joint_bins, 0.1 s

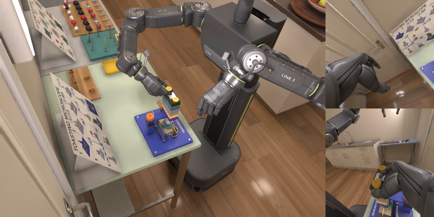R joints 85 32 -88 89 142 -69 -14, 413 6 245, -74 17 -65, 22 98 0, 23, tips 12 16 105, 12 67 105, 6 36 62, -9 34 56, -18 33 50. L joints 144 66 -111 112 95 -81 43, 471 280 420, 0 0 -100, -100 4 0, 33, tips 13 -8 105, 12 -70 105, 5 -37 62, -9 -34 56, -18 -32 50. Torso joints 738. Base. Camera 926 606 1046, -41 -50 -76, -81 58 6

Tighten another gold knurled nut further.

128 128 128 128 128 128 128 72 128 128 128 129 127 128 128 128 128 128 128 128 128 128 128 128 128 128 128 128 128 128 103 128 128 128 128 128 128 128 128 128 128 128 128 128 128 128 128 128 128 128
